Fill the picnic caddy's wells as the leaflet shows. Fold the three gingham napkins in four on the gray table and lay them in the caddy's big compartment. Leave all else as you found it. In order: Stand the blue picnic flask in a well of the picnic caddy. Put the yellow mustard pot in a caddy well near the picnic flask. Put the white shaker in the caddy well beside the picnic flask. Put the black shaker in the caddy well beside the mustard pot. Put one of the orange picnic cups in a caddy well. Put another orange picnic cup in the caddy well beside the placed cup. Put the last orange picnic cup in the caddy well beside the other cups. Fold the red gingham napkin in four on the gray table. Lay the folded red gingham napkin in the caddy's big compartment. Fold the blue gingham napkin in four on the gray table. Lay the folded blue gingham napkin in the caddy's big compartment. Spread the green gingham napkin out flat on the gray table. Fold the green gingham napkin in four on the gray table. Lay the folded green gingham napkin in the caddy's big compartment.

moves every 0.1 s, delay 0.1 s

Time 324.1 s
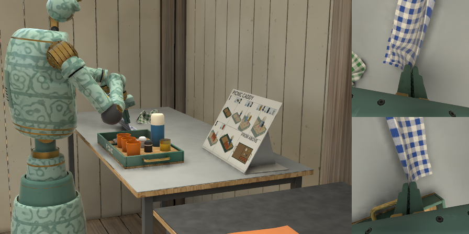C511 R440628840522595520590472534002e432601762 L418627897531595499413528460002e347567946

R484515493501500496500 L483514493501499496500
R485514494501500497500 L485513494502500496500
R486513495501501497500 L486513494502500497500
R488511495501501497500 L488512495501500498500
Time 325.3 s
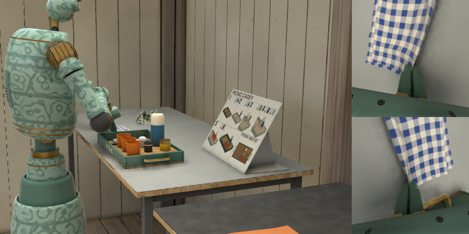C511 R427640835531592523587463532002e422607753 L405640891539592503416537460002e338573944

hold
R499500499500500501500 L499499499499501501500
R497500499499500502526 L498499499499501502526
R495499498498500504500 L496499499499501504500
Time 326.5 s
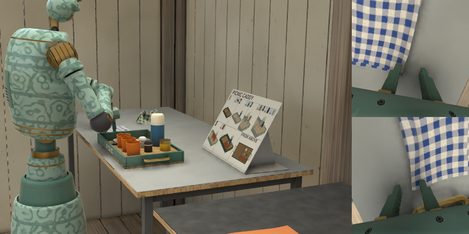C511 R421641832507599514592488537035e422608755 L398640889516598492409512461035e341571945

R498490499497499506500 L498490498497501506500
R499485500498499506500 L499484499498501506500
R499482499498500505503 L499481500498501505503
R499482499498500504500e514491506 L499482499498501504500
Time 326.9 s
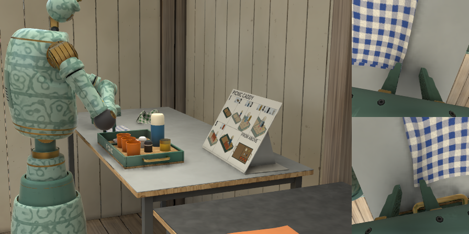C511 R420636832499599511593496538035e426606757 L397635888509599489408504462037e343569946

R499486500 L499487500499500503500
L500493500
R500498500500500501500
hold
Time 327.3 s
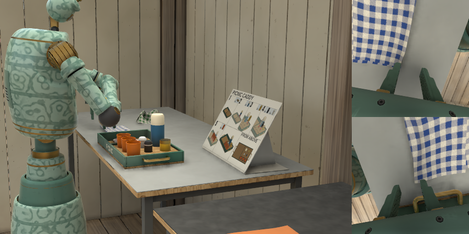C511 R420632832497599510593499538038e430603759 L397631888505599487408500462038e344566947

hold
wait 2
R501499501500498500500 L500499500500499500500
R503498502500496500500 L500499499500497500500
R505498504501494500500 L501499499500494500500
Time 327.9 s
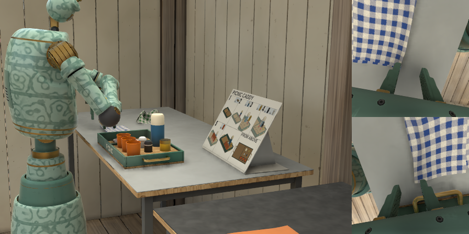C511 R420632832496599510592500539038e430602759 L397631888505599487408500461038e344566947

R508497506501491500503 L501498498499491500503
R510496509501488501500 L502497497499488500500
R512495510501487501503 L502497497500487499500
R514496511501485501500e501498511 L502497497500485499500
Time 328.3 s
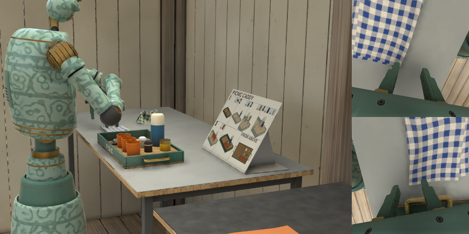C511 R423630834494599510586500550041e432601762 L398630888507599487413499450041e344566947

R514495512501483500500e502498513 L502497496499483500503
R515495513502482500500e507494512 L503497496499482500500
R515495513502482501503e512489511 L504497496500482499500
R515495513501482501500 L504497495500482499500
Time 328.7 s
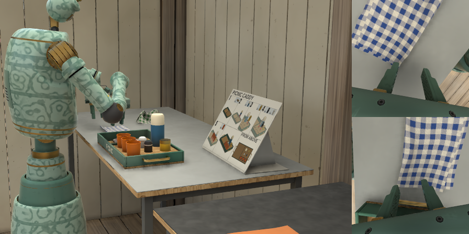C511 R429629840490599510572500570042e434600767 L399629886511599488428500430044e345567946

R514496513501482501500 L503497495500482500500
R512497513501482501500 L502498495499483500500
R511497512501483501500 L503499495499483499500
R509498511501485501500 L504499495500484499500
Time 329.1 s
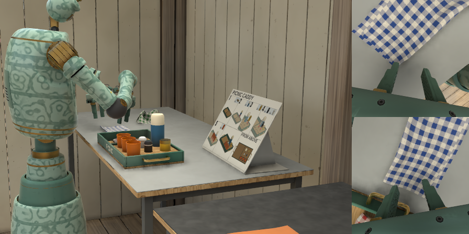C511 R436627845486599508550501586045e437596773 L401628884514599491449500414044e348569945

R507499511501486500500 L504499494500486499500
R505501512501486500500e503493514 L504500492500486500500
R504501515500485500500 L505501491500485500500
R504502516500485500500 L507502489500485499500e517507493
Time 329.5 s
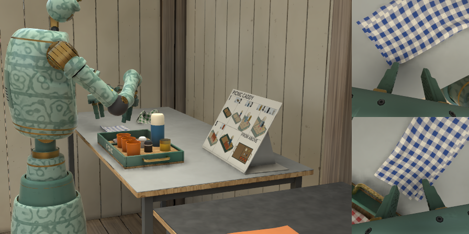C511 R439627851483598505530500595045e437593779 L402628882517598494470500405044e351571944

R503503517501484500500 L508503488500484499500
R503504518501484500500 L508503487500484499500
R502505519500484501500 L508503486500484499500
R502505520500485501500 L509503486500484499500
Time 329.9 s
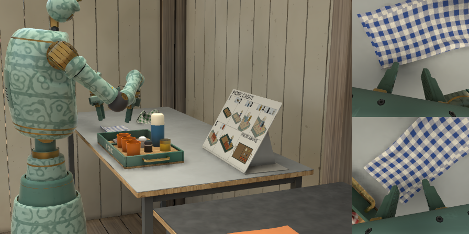C511 R440629858481598501507500600045e436591789 L406629877519598499493500400044e359575940

R501505520501485500500 L509503485500484500500
R501504518501485500500 L508503485500485500500
R500504517500486500500 L508503486500486499500
R500504516500488500500 L507503488500488499500
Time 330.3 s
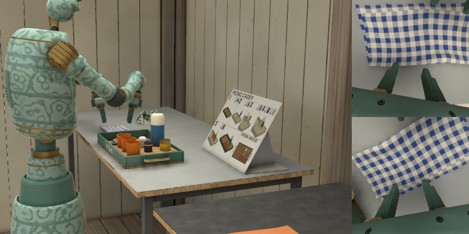C511 R441631866480598496483500599045e432587800 L410631871519598503516500401044e368580934

R500504515501489499500 L506503489500489499500
R500504513501491499500 L506503490500491500500
R500503511500493500500 L505502491500493500500
R500501508500495500500 L503501494500495500500
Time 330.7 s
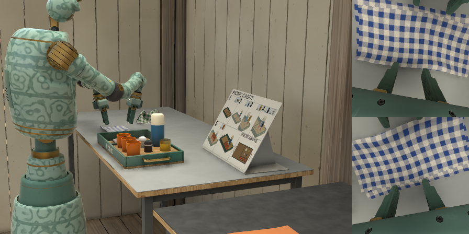C511 R441633873480598493467500595045e429582808 L413632866519598506532500405044e374582929

R500501505500497500500 L502501497500496499500
R500500502501498500500 L501500498
hold
hold
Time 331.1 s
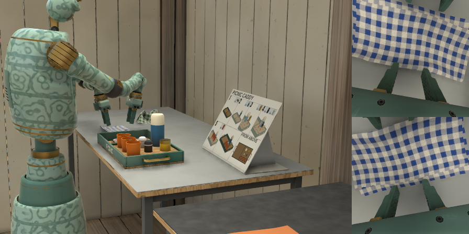C511 R441634875480598492462500592045e428580811 L414633864519598508538500408044e376583927

hold
R499503500 L500503501
R498506500 L501506502
R496510501 L502510503
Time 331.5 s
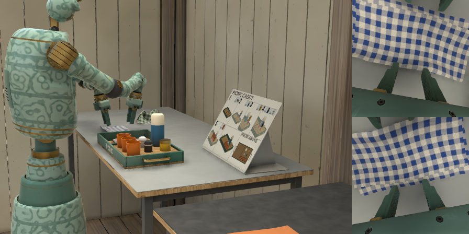C511 R441634875480598492462500592045e428580811 L414633864520598507538499408044e376583927

R496513501 L502513503
R497514501 L502513503
R498512501 L502511502
R498509501 L501509501
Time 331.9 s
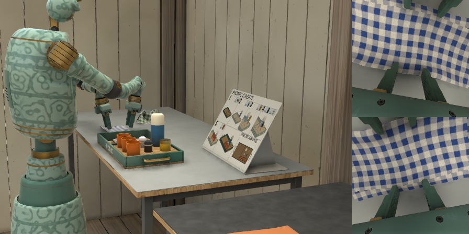C511 R440639875480598492462500592045e426581812 L415638866519598507538500407044e373586927

R499508500 L499508500
R500507500 L499506500
R500506500 L500505499
R500503500 L500504499
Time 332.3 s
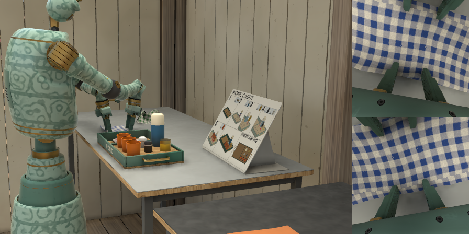C511 R440643876480598492462500592045e425581813 L415642866519598508538500408044e372587926

R500502500
L499501500
hold
L500501500
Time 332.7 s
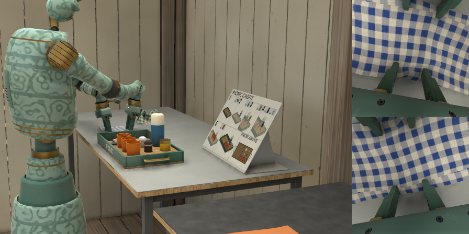C511 R440644876481598492462500592045e425580813 L415643866520598508538500407044e371587926

R499502499500500500500
hold
hold
R500502500500500500494 L500501500500500500495
hold
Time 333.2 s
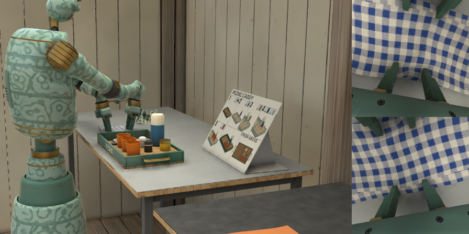C511 R440644876481598492462500592045e425580813 L415643866520598508538500407044e372588926

R499502499
R499502499
hold
R499502499500500500494 L500501500500500500493
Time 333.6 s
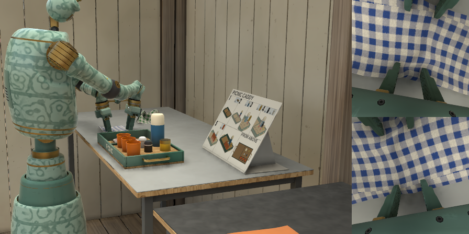C511 R440644876481598492462500592039e425580813 L415643866520598508538500407040e372588926

hold
hold
hold
R499502499500501501493 L500501500500500500494
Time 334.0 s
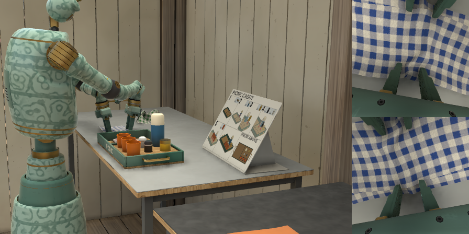C511 R440644876482598492462500592034e425581813 L415643866519598508538500407033e372588926

hold
hold
hold
R499502499500500500494 L500501500500500500493
hold
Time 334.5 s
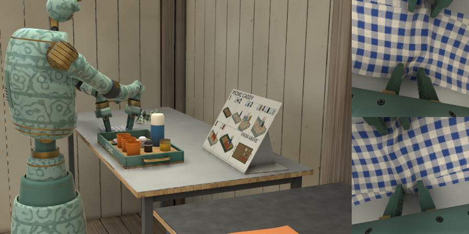C511 R440644876481598492462500593027e425581813 L415643866520598508538500407027e372588926

hold
hold
R499502499500500501494 L500501500500500500494
hold
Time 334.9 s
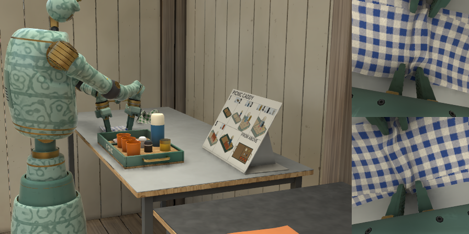C511 R439644876481598492462500593015e425581813 L415643866520598508538500407015e372587926

hold
hold
R499502499500500500495 L500501500500500500495
hold
hold
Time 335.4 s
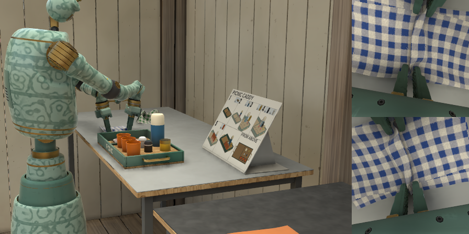C511 R439644876481598492462500592011e425581813 L415643866519598508538500407011e372587926

hold
R499502499500500500497 L500501500500500500497
L500501500500500500497
R499502499
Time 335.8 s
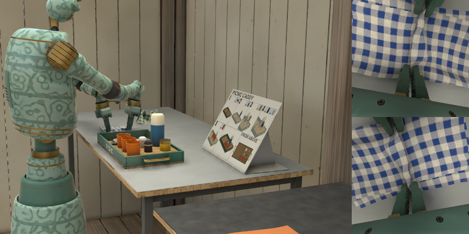C511 R439644876481598493462500592007e425581813 L415643866519598508538500407006e372587926

hold
L499501500500500500495
hold
hold
hold
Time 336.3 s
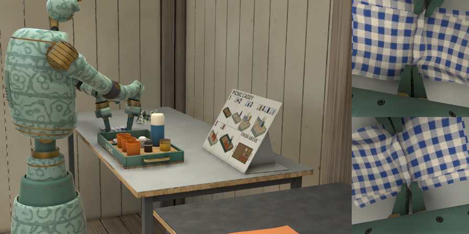C511 R439644876481598493462500592007e425581813 L415643866520598508538500407002e372587926

hold
hold
hold
hold
hold
hold
hold
L500501500
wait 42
R499501499
R499500499 L500500500
R500498499 L500499500
R500496500 L500497500
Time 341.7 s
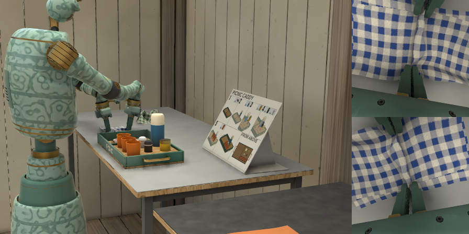C511 R439644876481598492462500592007e425582812 L415643866519598508538500407002e372587926

R500493500 L499494500
R499491500500500501500 L499492500
R499489500501500501500 L499489500501499501500
R499486501502501501500 L500487501502499501500
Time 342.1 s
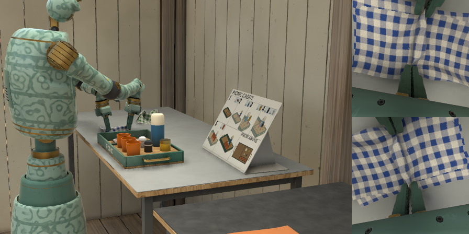C511 R439641876480598493462499592007e425581812 L415640866519598508538500407002e372587926

R499484501503501501500 L500484501503500501500
R499483501503501501500 L499483501503500502500
R499483501502500501500 L499483502503499502500
R499485502502500501500e509495496 L499484502503499501500
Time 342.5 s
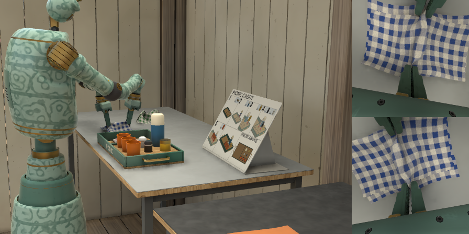C511 R439634876479598497463495593007e427582810 L415634867517598512538505408002e376583927

R499490501 L499490501
hold
hold
hold
R500498501 L500498500
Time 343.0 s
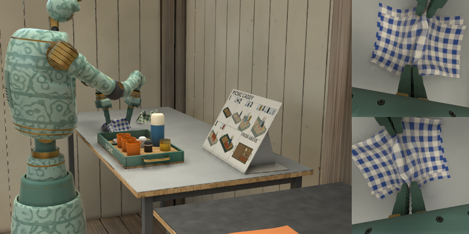C511 R439631877479598498463494593007e429581809 L415630867517598514539507408002e380580927

R499493501502501501500 L499492501501500501500
R499486502503501501500 L499486502503499501500
R498483503503500501500 L498483502504499501500
R498481503503500502500 L498482503503499502500
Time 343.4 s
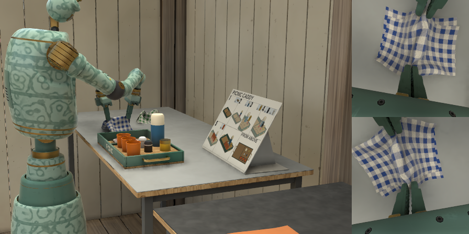C511 R438627877478597501464491593007e430581808 L415626868516597517540509409002e382577927

R498482504503501502500 L498482505503499502500
R498482505503501502500 L498481505504499502500
R497482505504501501500e507493498 L497482505504499502500
R497483505504501501500e510491496 L498483506504499501500
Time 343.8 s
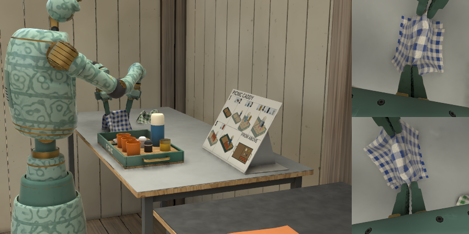C511 R438619880475597506465485593007e432579808 L414618870513597522540515410002e388569928

R497486506504501502500e508492498 L497486506504499501500
R497487507504501502500e503496501 L497488507504500502500
R496489509504501502500e500497503 L496489510504499502500e506477503
R494490512504501502500e498497506 L495490512504499502500e503477505
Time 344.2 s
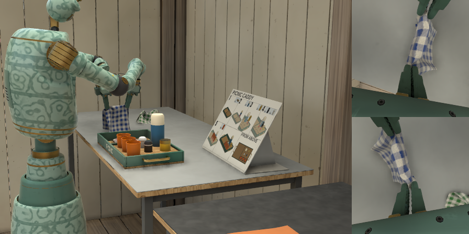C511 R436613882473596512467479592007e435576807 L413613873511596527541521411002e391561928

R494491514504501502500 L494491514504499502500e499482506
R493492515504501501500 L494492515504499502500e497486506
R494494513504500501500 L495494513504499501500e498486505
R496496509503500501500e500495504 L495496509503499501500
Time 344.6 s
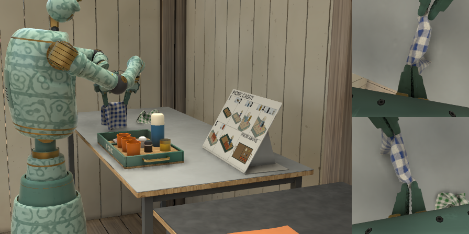C511 R434610888471594518469473591007e433575810 L410609879508594533542527413002e391552931

R498497504 L498497504
R499499501 L499499501
hold
hold
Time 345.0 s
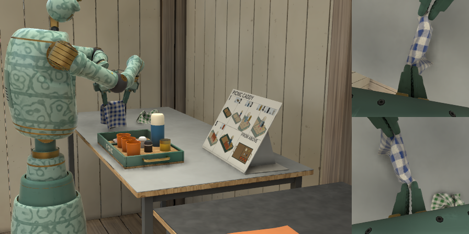C511 R433609890470594519469471591007e433573811 L409608880507594535542529414002e390550932

hold
hold
hold
hold
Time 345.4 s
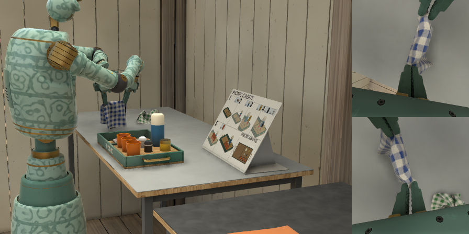C511 R433609890470594519469471591007e433573811 L409608880507594535542528414002e390550932

hold
hold
hold
hold
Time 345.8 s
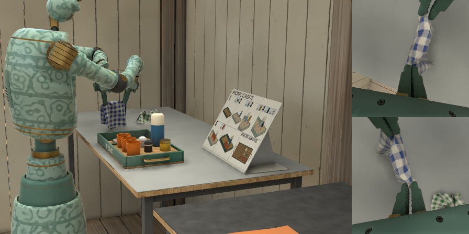C511 R433609890470594519469471591007e433573811 L409608880507594535542528414002e390550932

hold
hold
hold
hold
hold
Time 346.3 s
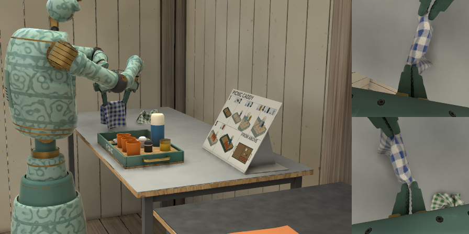C511 R433609890470594519469471591007e433573811 L409608880507594535542528414002e390550932

hold
R500503499 L500503499
R501508498 L501508498
R501511496 L501511497
R501512495 L501512496
